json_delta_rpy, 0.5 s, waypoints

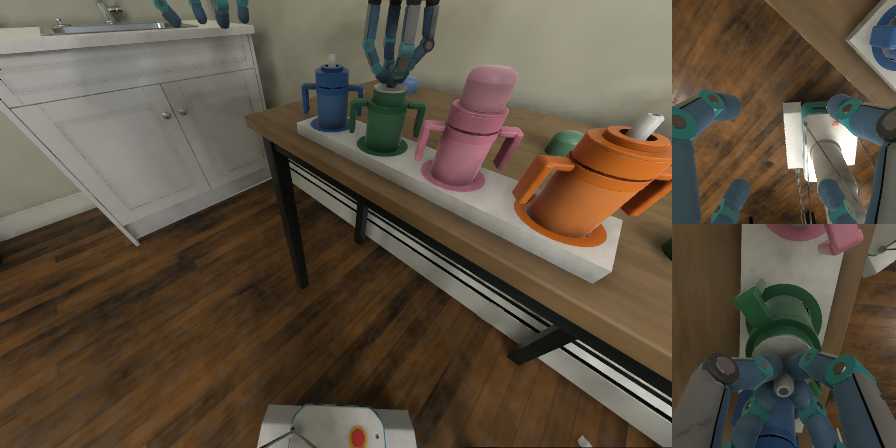R 536 -65 925, -1 1 -100, -12 99 1, 7, tips 0 -11 122, 10 0 122, 0 10 122, -10 0 122. L 573 190 986, 0 0 -100, 65 -76 0, 77, tips 0 46 122, 45 0 123, 0 -45 123, -45 0 123. Base. Camera 158 3 1001, 71 2 -71, 3 -100 0

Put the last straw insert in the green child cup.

{"right": {"position": {"x": 0.3, "y": 0.0, "z": -0.1}, "rotation": {"roll": 0.0, "pitch": 0.1, "yaw": 0.0}, "grip": 0.10, "thumb": {"thumb_x": 0.0, "thumb_y": -3.7, "thumb_z": 0.3}, "index": {"index_x": 3.7, "index_y": 0.0, "index_z": 0.4}, "middle": {"middle_x": 0.0, "middle_y": 3.6, "middle_z": 0.4}, "ring": {"ring_x": -3.5, "ring_y": 0.0, "ring_z": 0.5}}, "left": {"grip": 0.62, "thumb": {"thumb_x": 0.0, "thumb_y": 0.2, "thumb_z": 0.0}, "index": {"index_x": 0.3, "index_y": 0.0, "index_z": 0.0}, "middle": {"middle_x": 0.0, "middle_y": -0.6, "middle_z": 0.0}, "ring": {"ring_x": -0.5, "ring_y": 0.0, "ring_z": 0.0}}}
